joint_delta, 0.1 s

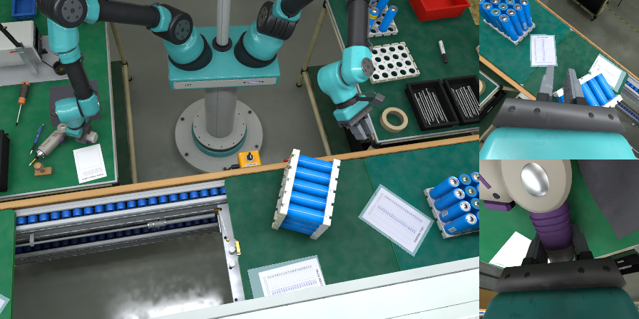R joints 43 29 127 -58 17 122, 364 -589 776, 0 0 -100, -94 35 0, 41. L joints -5 15 91 103 -45 76, 653 353 1216, 68 48 -55, 58 -82 1, 20. Camera 1180 -141 2257, -41 10 -91, 10 99 7

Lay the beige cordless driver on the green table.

R501500498499500500490
